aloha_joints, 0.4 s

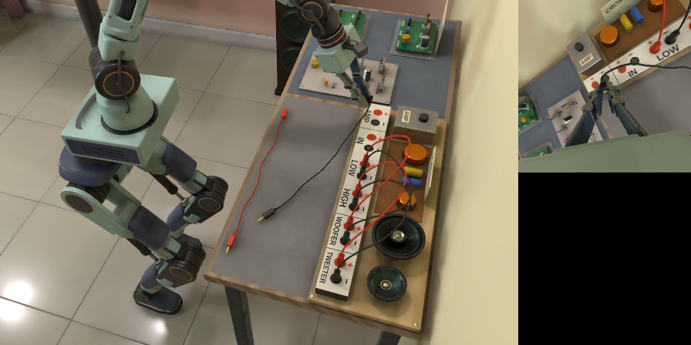R joints -35 23 -28 102 13 31 23, 620 111 969, 46 3 -89, -31 -93 -19, 11. Torso joints 275. Base. Camera 630 -831 1801, -19 61 -77, 97 24 -5
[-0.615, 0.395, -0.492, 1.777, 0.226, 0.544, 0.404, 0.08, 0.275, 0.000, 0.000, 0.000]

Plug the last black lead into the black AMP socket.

[-0.698, 0.442, -0.539, 1.846, 0.082, 0.300, 0.358, 0.00, 0.275, 0.000, 0.000, 0.000]
